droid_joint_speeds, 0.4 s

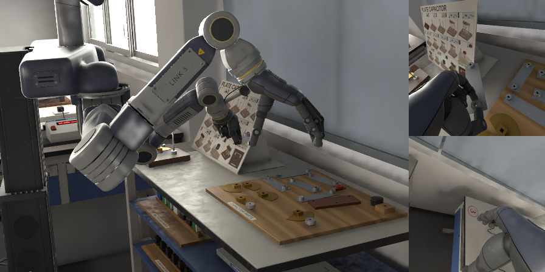R joints 90 91 -48 93 82 -96 14, 401 -492 359, 0 0 -100, 97 -26 0, 96, tips 15 -12 123, 21 106 124, 4 106 125, -13 107 122, -28 104 102. L joints 41 44 -55 105 1 -110 89, 528 288 145, 30 -11 -95, -34 -94 0, 6, tips 18 -32 107, 18 -60 109, 6 -46 63, -10 -43 56, -22 -41 51. Torso joints 616. Base. Camera 22 -1565 651, 20 95 -24, 97 -22 -5

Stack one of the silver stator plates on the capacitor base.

[0.00, 0.00, 0.00, 0.00, 0.00, 0.00, 0.00, 0.00, 0.000, 0.000, 0.000, 0.000, 0.000, 0.000, 0.000, 0.000, 0.000, 0.000, 0.000, 0.000, 0.000, 0.000, 0.000, 0.51, -0.05, 0.13, 0.11, -0.01, -0.02, -0.19, 1.00, -0.001, 0.003, 0.002, -0.001, -0.002, 0.001, 0.000, 0.000, 0.000, 0.000, 0.000, 0.000, 0.000, 0.000, 0.000, -0.001, 0.000, 0.000, 0.000]
